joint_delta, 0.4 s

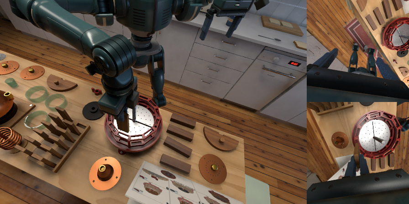R joints 112 35 -110 74 -72 89 -15, 555 -237 277, 0 0 -100, -77 64 0, 11. L joints 134 40 -103 104 -54 97 -117, 386 157 406, 0 0 -100, 0 -100 0, 110. Torso joints 421. Base. Camera 784 -262 653, -53 28 -80, 33 94 11

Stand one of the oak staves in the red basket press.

R492506498507495491501489 B500500500
